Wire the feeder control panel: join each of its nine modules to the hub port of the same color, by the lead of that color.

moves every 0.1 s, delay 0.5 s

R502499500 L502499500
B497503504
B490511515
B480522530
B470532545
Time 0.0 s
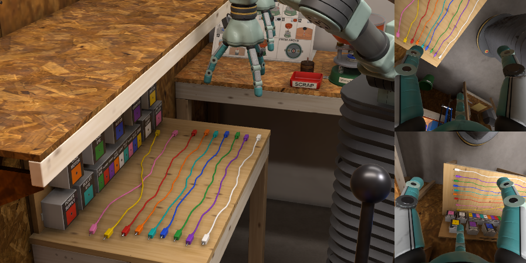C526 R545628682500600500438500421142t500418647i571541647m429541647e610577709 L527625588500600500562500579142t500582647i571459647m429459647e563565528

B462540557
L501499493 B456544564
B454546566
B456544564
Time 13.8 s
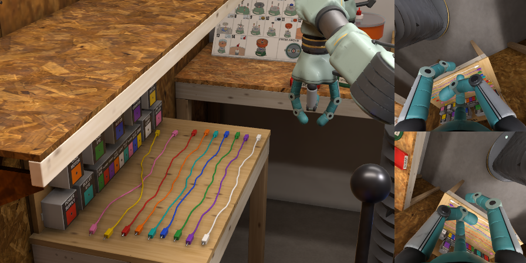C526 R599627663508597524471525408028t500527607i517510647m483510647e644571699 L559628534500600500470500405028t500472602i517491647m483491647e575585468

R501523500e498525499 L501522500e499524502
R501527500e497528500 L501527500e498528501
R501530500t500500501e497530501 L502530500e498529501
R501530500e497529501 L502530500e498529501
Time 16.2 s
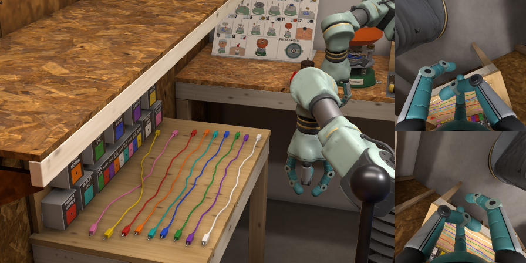C526 R599672663508597524471525408028t500528602i517510647m483510647e644616699 L559672534500600500470500405028t500472602i517491647m483491647e575629467

R501523500e499525499 L501523500e499525501
R501519500e499523498 L501519500e500523502
R501513500e500518498 L501513500e500518502
R501507499 L501507500
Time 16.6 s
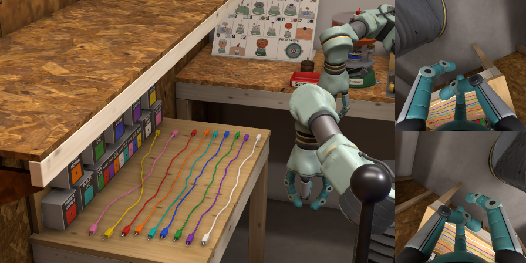C526 R599680663508597524471525408029t500528602i517510647m483510647e644625699 L559681534500600500470500405028t500472602i517491647m483491647e575638467

hold
hold
hold
hold
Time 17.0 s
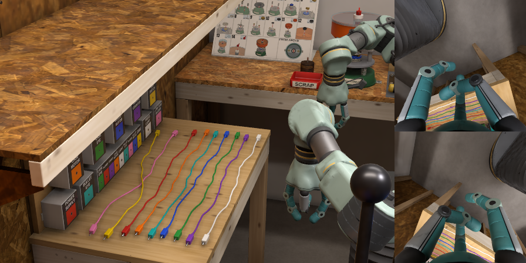C526 R599688663508597524471525408028t500528602i517510647m483510647e644633699 L559689534501600500470500405028t500472602i517491647m483491647e575646468

hold
B501500500
B508500500
L501499500 B518500500
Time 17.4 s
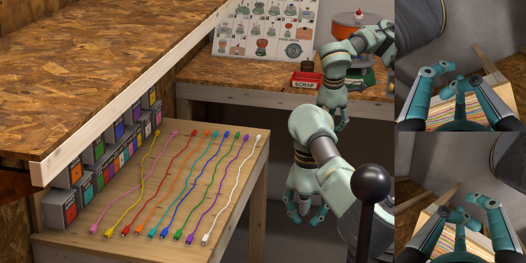C526 R599689663508597524471525408029t500528602i517510647m483510647e644634699 L559690534500600500470500405028t500472602i517491647m483491647e575647468

B529501500
B539501500
B548501500
R501499500 B555501500
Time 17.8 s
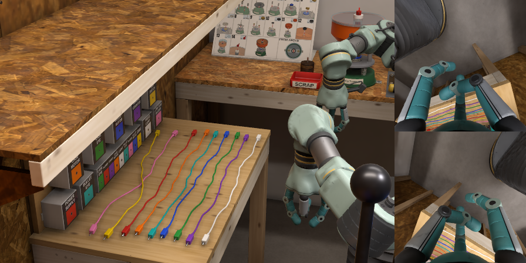C526 R599689663507597524471525408029t500528602i517510647m483510647e643634699 L559690534500600500470500405028t500472602i517491647m483491647e574647468

B560501499
B562501499
B562500499
B561501500
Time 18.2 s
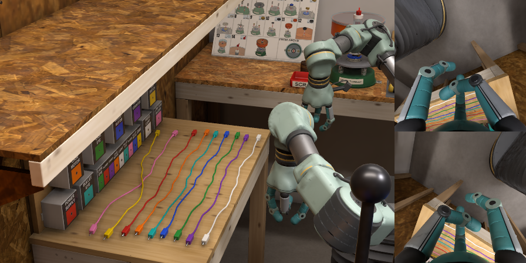C526 R584689667508597524471525408029t500528602i517510647m483510647e629634703 L544690538500600500470500405028t500472602i517491647m483491647e560647472

B557501500
B551501500
B544500500
B535500500
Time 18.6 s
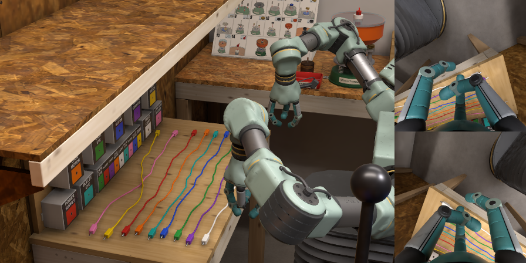C526 R561690675508597524471525408029t500528602i517510647m483510647e606634710 L520690546501600500470500405028t500472602i517491647m483491647e536647479

B524500500
B512501499
hold
hold
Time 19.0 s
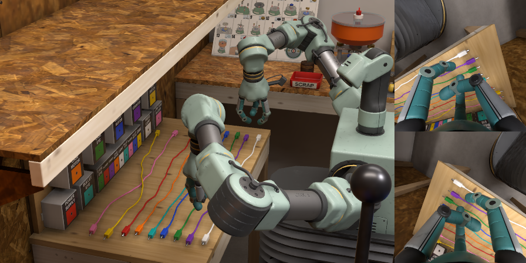C526 R540689681508597524471525408028t500528602i517510647m483510647e586634717 L500690552501600500470500405028t500472602i517491647m483491647e516647485

hold
hold
hold
hold
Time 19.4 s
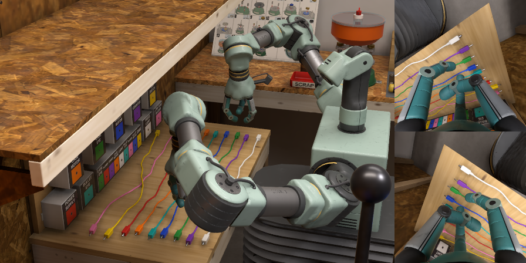C526 R535689683508597524471525408029t500528602i517510647m483510647e580634719 L494690554501600500469500405028t500472602i517491647m483491647e510647487

hold
hold
hold
hold
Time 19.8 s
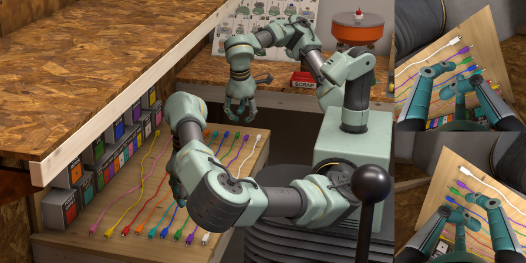C526 R535689683508597524471525408028t500528602i517510647m483510647e579634718 L494690554501600500469500405028t500472602i517491647m483491647e510647487

R499499500 L499499500
R492500501502500500500 L491500503497499501500
R481502502504500499500 L479501507492497502500
R463505504509499497500 L459504513485495503500
R446508506512499496500 L442506518479493504500
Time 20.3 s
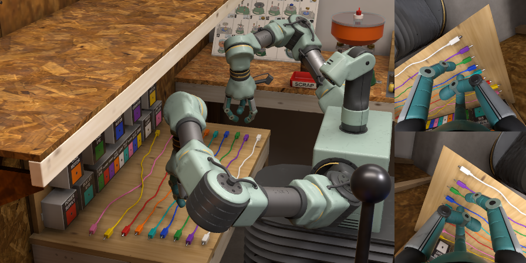C526 R535689682508597524471525408029t500528602i517510647m483510647e579634718 L494690554500600500469500405028t500472602i517491647m483491647e510647487

R434510507515499496500 L428508522474492506500
R429510507516499496500 L423509524470491507500
R432511507516499496500 L425509523471491507500
R439513507515499496500 L431510521475491507500
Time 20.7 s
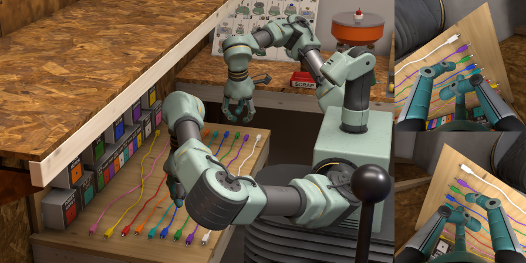C526 R531690683508596527471528408029t500528602i517510647m483510647e575633716 L490690555499600495471496404028t500472602i517491647m483491647e507644493

R455516506513499497500 L446514514480493506500
R471518505511499498500 L463517508484495505500
R487516504507499499500 L481517502488497504500
R496512503505499500500 L492514500493498503500
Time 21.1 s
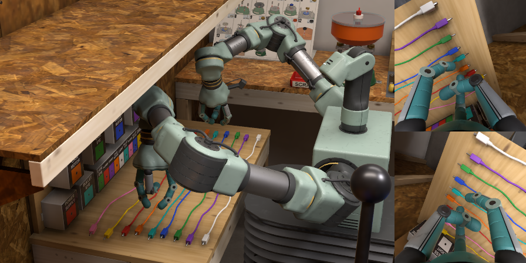C526 R510693686514590541474544414028t500528602i517510647m483510647e556630701 L467693561497594467481467408028t500472602i517491647m483491647e498636521

L498509499496499502500
hold
R501500500 L501501499
hold
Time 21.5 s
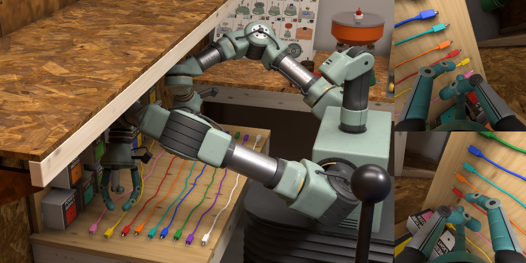C526 R495699688517582554476557421028t500528602i517510647m483510647e544633690 L449698565495584446490446417028t500472602i517491647m483491647e494639542

hold
hold
L502503496501499500500
L502507492
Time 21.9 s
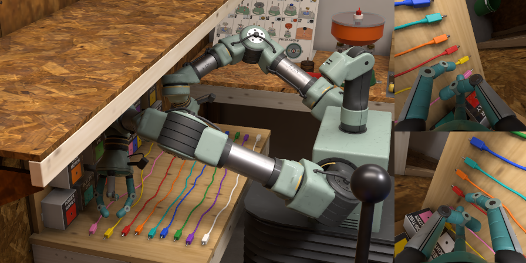C526 R495701689517581557477559423028t500528602i517510647m483510647e544634690 L448701565495581441492441420028t500472602i517491647m483491647e493640544

L502513488501498500500
L501516486500498500500
L501515489
L501511493
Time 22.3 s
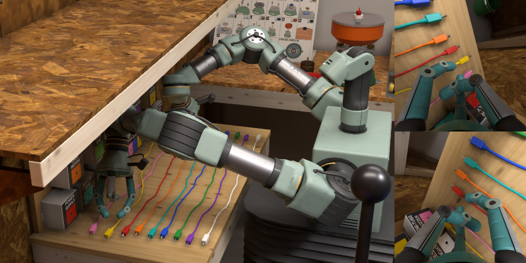C526 R495701689517581557477559423029t500528602i517510647m483510647e544634690 L448701565494581441492441420028t500472602i517491647m483491647e493640544

hold
L501502499
Li501497501m499497501
Li501495502m499495502
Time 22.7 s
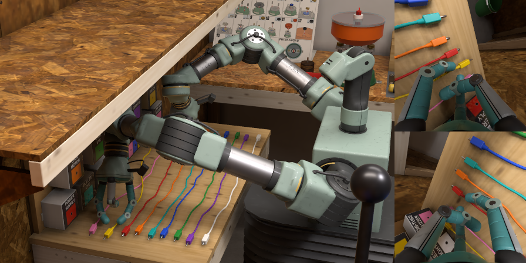C526 R495701689517581557477559423028t500528602i517510647m483510647e544634690 L448706561496581442494442419028t500472602i517491647m483491647e492643540

Li502494502m499493502
Li502492503m499492503
Li486505495m514505495
Li484506493m516506492
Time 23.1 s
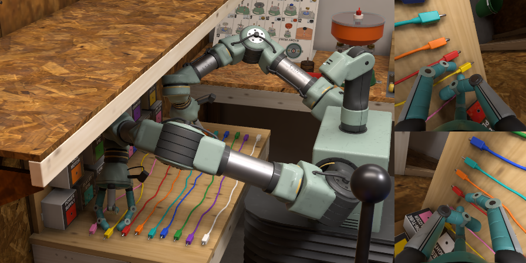C526 R495701689517581556477559423029t500528602i517510647m483510647e544634690 L448707560496581442494442419027t500472602i516492646m484492646e492644539

Li488506494m513506493
Li491503496m509503495
Li490502496m510501496
R501498500 Li489502495m511502495
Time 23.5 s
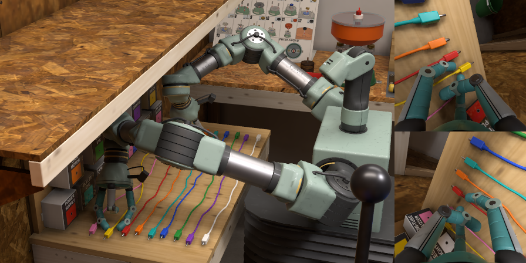C526 R495701689517581557477559423028t500528602i517510647m483510647e543634690 L448707560496581442495442419027t500472602i516491646m484491647e492644539

Lt500500499i489503495
Lt500500498i489503494
hold
hold
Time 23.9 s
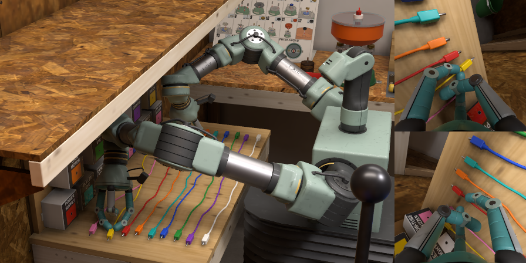C526 R495701689517581557477559423028t500528602i517510647m483510647e544634690 L448708560496581442494442419015t500472603i508496644m492496643e492644539

hold
hold
R501498501500498500500 L501493501501502500500
R502497502500496500500 L502486502501504500500
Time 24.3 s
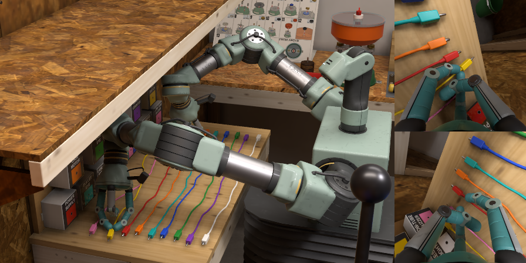C526 R495701689517581557477559423028t500528602i517510647m483510647e544634690 L448708560496581442494442419014t500472601i508496644m493497643e492644539

R503496504500492500500 L504471505502510501500
R503494505500488500500 L507458509502516501500
R504493507500484500500 L511444515503524502500
R505492509500481500500 L515437522503530502500
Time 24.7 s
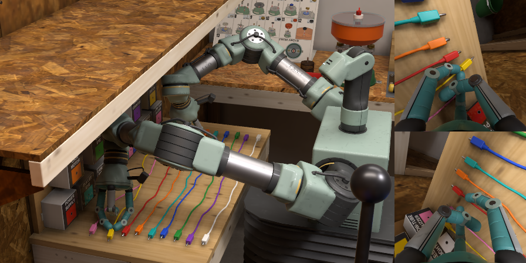C526 R495701689517581557477559422028t500528602i517510647m483510647e544634690 L448708560496581442494442419014t500472600i508496644m493497643e492644539

R505491511500478500500 L518440533503533503500
R505490511500477500500 L520450545503533503500
R505491511500477500500 L521464560504532503500
R504491511500477500500 L521476570504531502500
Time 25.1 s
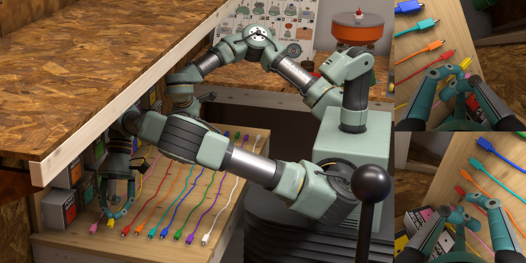C526 R495700690510581558487559420029t500528602i517510647m483510647e547633693 L449697563486582445482443420013t500472601i507497643m493497643e496636537

R504491511500477500500 L522485577504530502500
R505491511500477500500 L522491579503529502500
R505492511500477500500 L522498579503529503500
R505493512500477500500 L521504578504529502500
